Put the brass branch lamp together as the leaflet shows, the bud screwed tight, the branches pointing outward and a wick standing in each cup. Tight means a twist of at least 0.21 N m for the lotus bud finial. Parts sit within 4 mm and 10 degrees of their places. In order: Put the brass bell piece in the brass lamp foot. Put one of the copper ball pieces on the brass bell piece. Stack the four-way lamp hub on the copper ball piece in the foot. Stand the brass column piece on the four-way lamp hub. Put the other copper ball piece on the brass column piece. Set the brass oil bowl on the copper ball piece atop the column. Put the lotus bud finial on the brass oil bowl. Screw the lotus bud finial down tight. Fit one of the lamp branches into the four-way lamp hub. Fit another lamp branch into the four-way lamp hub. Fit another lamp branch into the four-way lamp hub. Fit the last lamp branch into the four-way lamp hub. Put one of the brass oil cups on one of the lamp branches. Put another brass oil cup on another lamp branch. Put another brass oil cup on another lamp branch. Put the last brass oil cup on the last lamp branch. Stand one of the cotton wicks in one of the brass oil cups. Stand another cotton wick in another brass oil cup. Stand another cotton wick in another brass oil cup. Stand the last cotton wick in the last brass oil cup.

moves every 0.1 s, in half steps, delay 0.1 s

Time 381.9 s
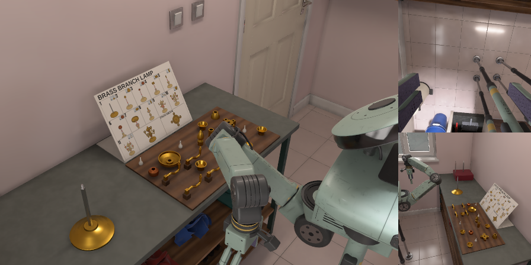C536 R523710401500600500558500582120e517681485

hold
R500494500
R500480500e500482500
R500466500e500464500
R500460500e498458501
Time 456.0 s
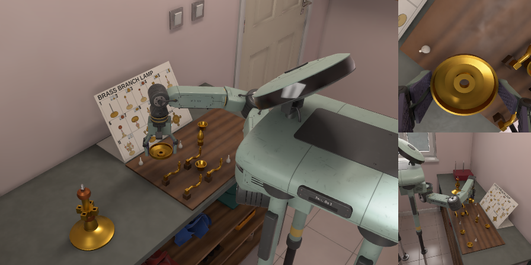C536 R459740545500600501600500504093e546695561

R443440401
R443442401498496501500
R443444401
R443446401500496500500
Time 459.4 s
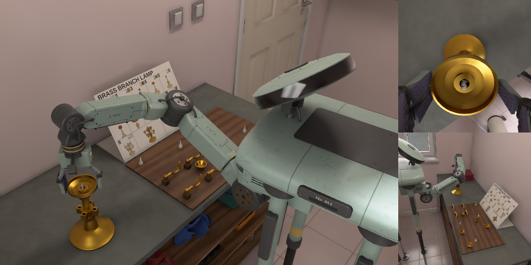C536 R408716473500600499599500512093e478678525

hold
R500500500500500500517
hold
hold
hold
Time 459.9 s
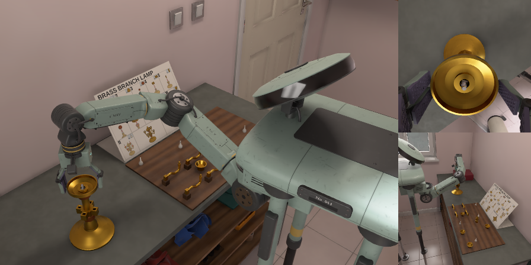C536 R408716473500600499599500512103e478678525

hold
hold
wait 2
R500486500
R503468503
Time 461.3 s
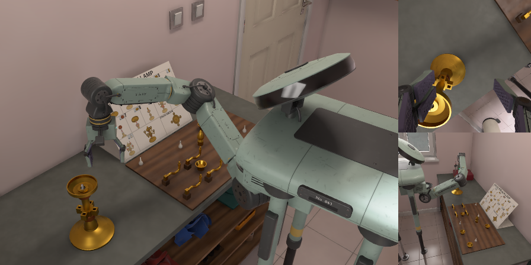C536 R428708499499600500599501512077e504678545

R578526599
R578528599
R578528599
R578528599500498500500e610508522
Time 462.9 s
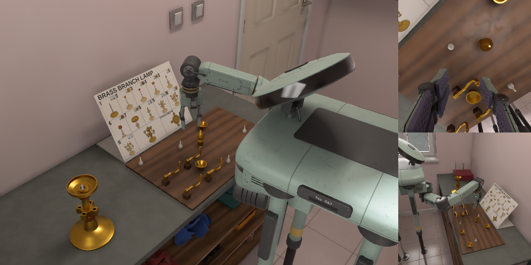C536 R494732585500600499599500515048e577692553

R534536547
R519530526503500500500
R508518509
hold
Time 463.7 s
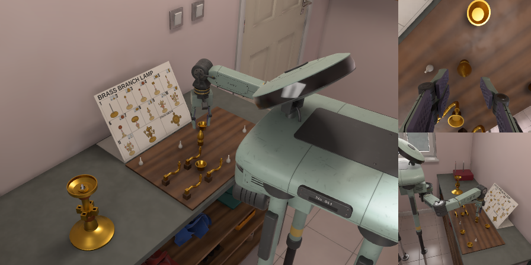C536 R501739594500600500599500515048e580696553

R497528500
R500548500
R502564499
R500566500
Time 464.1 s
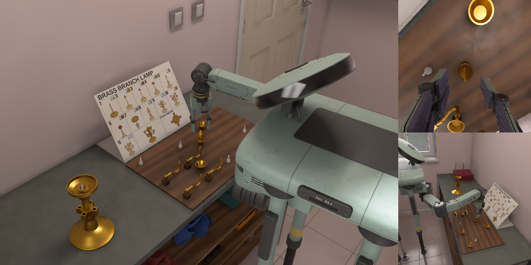C536 R501747594500600500599500515048e581700554

R500560500
R500544500
R500530500
hold
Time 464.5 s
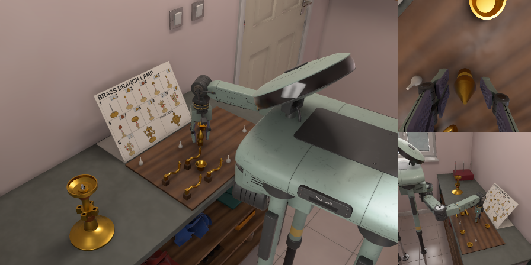C536 R501759594500600500599500515048e582705554

R500504500
R500500500500500500476
hold
hold
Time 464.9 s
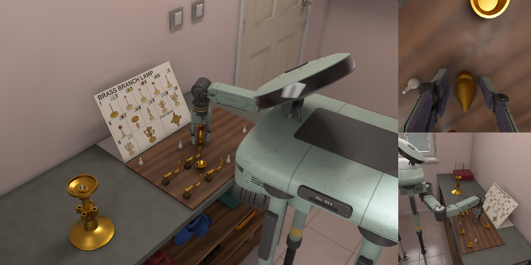C536 R500760594500600500599500515044e582706554

hold
hold
hold
hold
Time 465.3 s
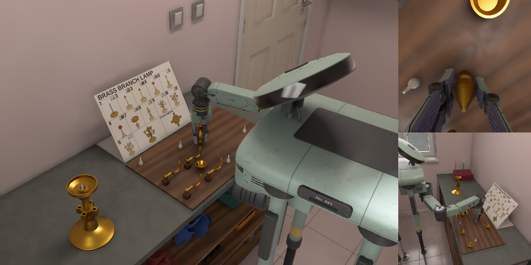C536 R500760594500600500599500515029e582706554

hold
R499486498
R495470494500498500500
R482456479500492500500
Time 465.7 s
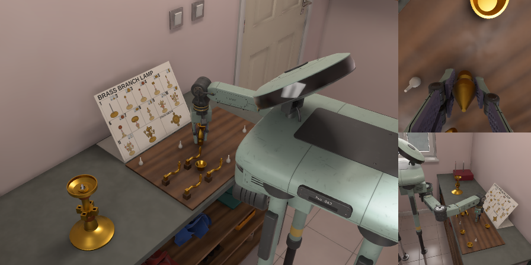C536 R500757593500600500599500516029e581704554

R462448458500484500500
R442444437500476500500
R428442424500472500500
R421444415499470498500
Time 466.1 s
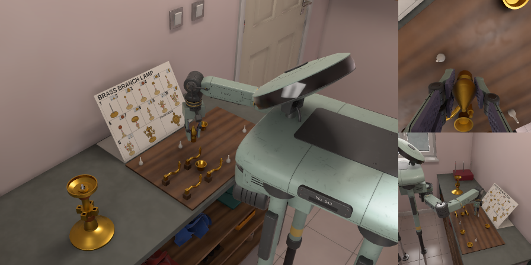C536 R489745581500600501595500531029e575698556

R420446411499468498500
R418448412498468501500
R418448412498468501500
R417448411498468501500
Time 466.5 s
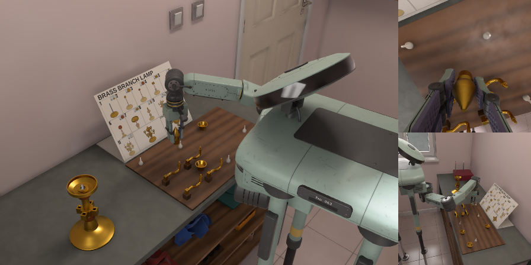C536 R471734561500600500585500553029e559691559

R420448411500468500500
R420448411500468500500
R418448412498468501500
R418448412498468501500e402464483
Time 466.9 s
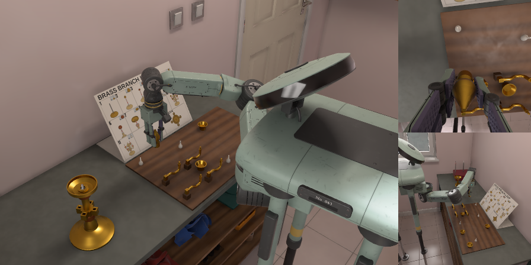C536 R454722541500600500569500572029e539684558

R418450412500468500500
R417448408500466500500
R418450409498468501500
R418452412500468503500
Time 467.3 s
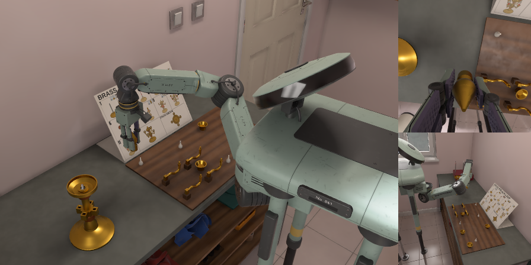C536 R436711521501600500549500587029e516677551

R418456412501468502500
R416460406501466502500
R416466403501468502500
R417478405500468503500e409488423
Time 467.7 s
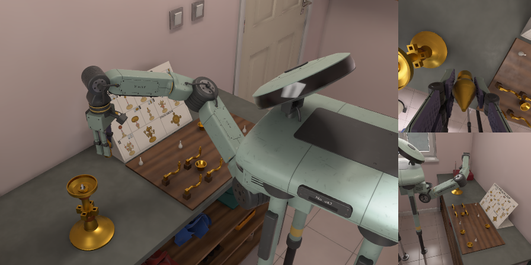C536 R418703501501600500527499596029e494674537

R418486402500468503500
R430498407500470503500
R449508415501476502500
R478514440501484502500
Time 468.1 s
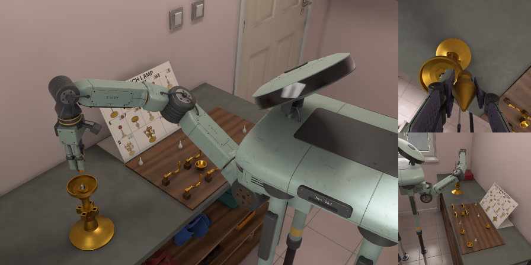C536 R404702480501600501505499600029e477674520

R502514462498492501500
R508508485
hold
hold
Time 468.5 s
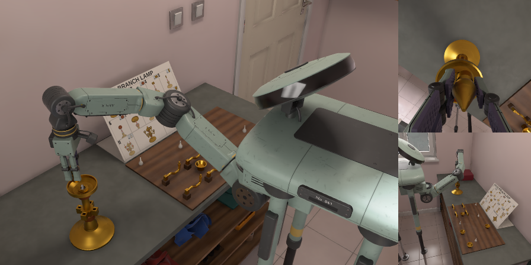C536 R404703475500600500501500600029e476675519

R500500500
R503500497
R509502495
R510502494
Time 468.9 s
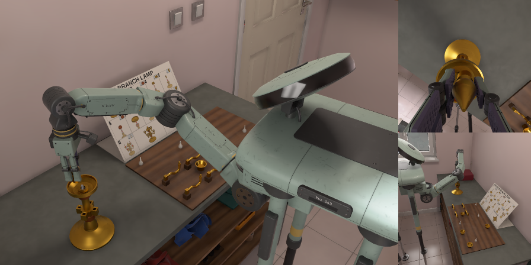C536 R405704475500600500501500600029e476675519

R509502495500498500500
R509502495
R509502495
R509502495
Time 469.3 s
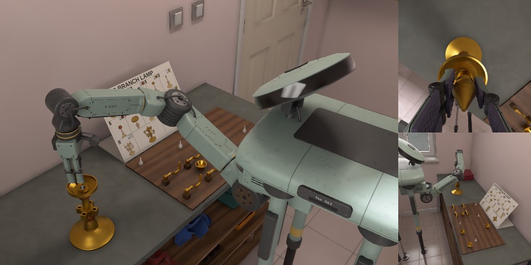C536 R407705473500600500501500600029e477675520

R509504495
R506506495
R503508497
R502510499
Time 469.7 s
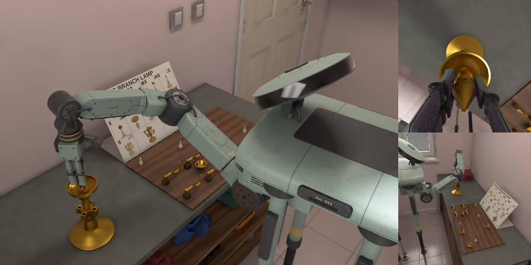C536 R408706473500600500501500600029e478675521

R502510499
R500510500
R500510500
R500506500
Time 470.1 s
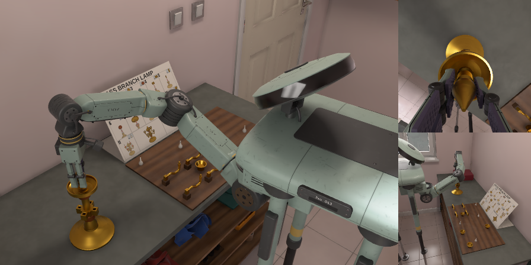C536 R408708473500600500501500600029e478676522

hold
R500498500
hold
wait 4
R500498497500526500500
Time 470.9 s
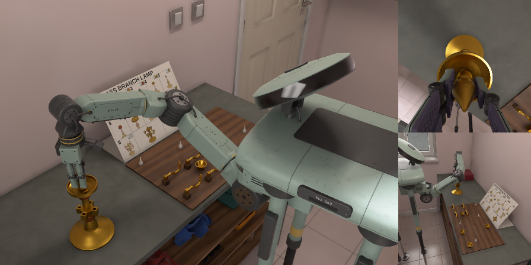C536 R408709473500600500501500600029e478676523

R500498497500554500500
R500498500500578500500
R500498500500594500500e503492497
R500500500500604500500e502498499
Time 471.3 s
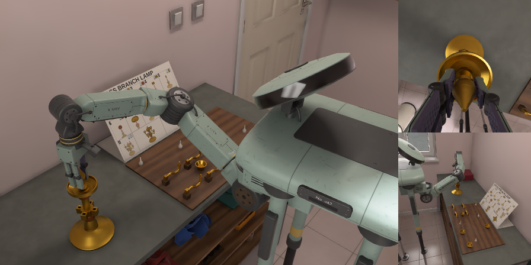C536 R408709473500600500553500585029e479674522

R500500500500602500500e502496499
R500500500500604500500e498502501
R500500500500604500500
R500500500500602500500e502498499
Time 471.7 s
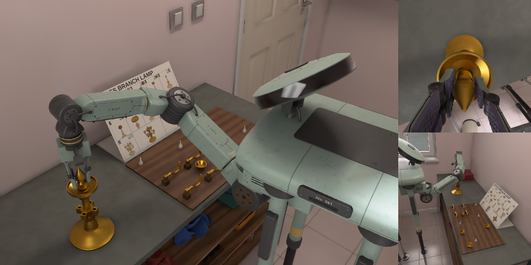C536 R408709473500600500597500523029e479674522

R500500500500602500500e500502500
R500500500500606500500e500498500
R500498500500602500500e498502501
R500498500500604500500
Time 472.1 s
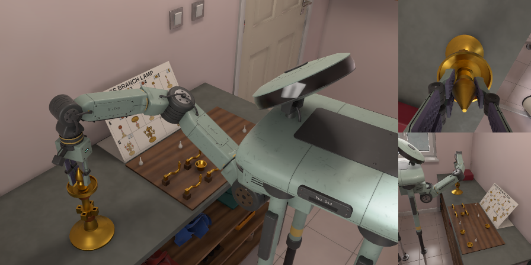C536 R408709473500600500586500448029e479674522

R500500500500604500500e498502501
R500500500500602500500
R500500500500604500500e499502498
R501500502500606500500e497504500
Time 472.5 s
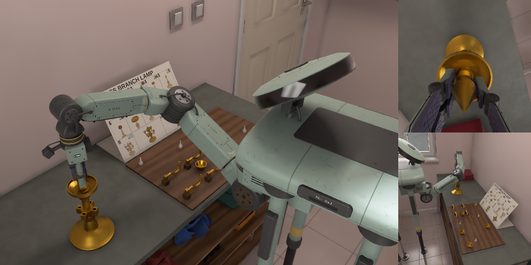C536 R408709473500600500524500403029e480674522

R501500502500602500500e500500500
R503500500500604500500e497500500
R502498499500604500500
R502498499500604500500e497504500
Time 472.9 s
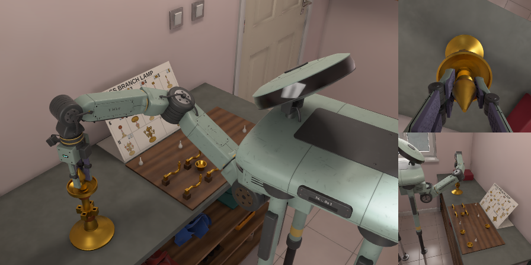C536 R408709473500600500449500414029e480673522

R502498499500604500500
R502498499500604500500e502494499
R502500499500602500500e498502501
R502500499500604500500
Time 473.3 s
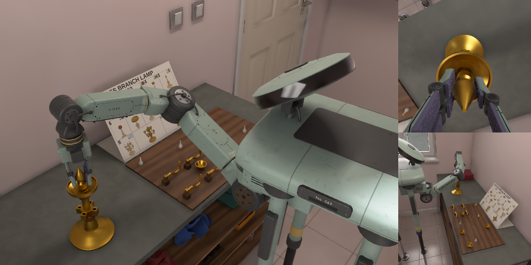C536 R408709473500600500403500475029e479673522

R502500499500600500500e502498499
R502498499500584500500e496508501
R502500499500566500512
R502500499500536500500
